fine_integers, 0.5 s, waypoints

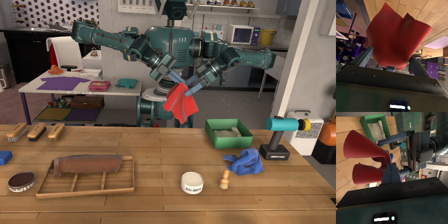R 466 37 323, 1 81 -58, 0 58 81, 2. L 461 60 292, 0 -76 -66, 100 -1 0, 100. Base. Camera 1352 -60 604, -90 5 -43, 3 100 6
46553,3676,32283,23,27894,14291,227,46080,6023,29247,17187,17090,-7851,9952,0,0,0

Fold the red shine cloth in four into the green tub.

46491,3679,32177,-11,27894,14294,0,46079,5447,28615,17183,17090,-7853,9952,0,-25,0
